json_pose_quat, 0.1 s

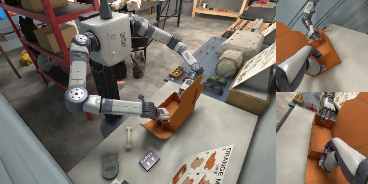R 523 -121 821, -17 9 -98, 41 91 1, 0, tips 15 37 105, 19 53 107, 7 46 62, -11 43 56, -22 42 50. L 547 113 829, 3 -29 -96, 1 96 -29, 5, tips 15 -36 123, 23 -56 124, 6 -57 124, -10 -44 56, -22 -41 51. Base. Camera 838 -639 1555, -51 56 -65, 77 64 -5
{"right": {"position": [0.523, -0.121, 0.821], "rotation": [0.093, -0.208, -0.973, -0.027], "gripper": 0.000, "thumb": [0.015, 0.037, 0.105], "index": [0.019, 0.053, 0.107], "middle": [0.007, 0.046, 0.062], "ring": [-0.011, 0.043, 0.056], "little": [-0.022, 0.042, 0.050]}, "left": {"position": [0.547, 0.113, 0.829], "rotation": [0.015, 0.005, 0.989, -0.146], "gripper": 0.005, "thumb": [0.015, -0.036, 0.123], "index": [0.023, -0.056, 0.124], "middle": [0.006, -0.057, 0.124], "ring": [-0.010, -0.044, 0.056], "little": [-0.022, -0.041, 0.051]}, "base": [0.000, 0.000, 0.000]}

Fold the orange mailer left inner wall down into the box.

{"right": {"position": [0.524, -0.116, 0.811], "rotation": [0.104, -0.208, -0.972, -0.024], "thumb": [0.017, 0.044, 0.102], "index": [0.020, 0.047, 0.104], "middle": [0.007, 0.046, 0.063], "little": [-0.022, 0.042, 0.051]}, "left": {"position": [0.546, 0.109, 0.812], "rotation": [-0.010, 0.002, 0.997, -0.081], "gripper": 0.000, "thumb": [0.018, -0.064, 0.111], "index": [0.021, -0.045, 0.120], "middle": [0.006, -0.047, 0.119], "ring": [-0.010, -0.043, 0.056]}}
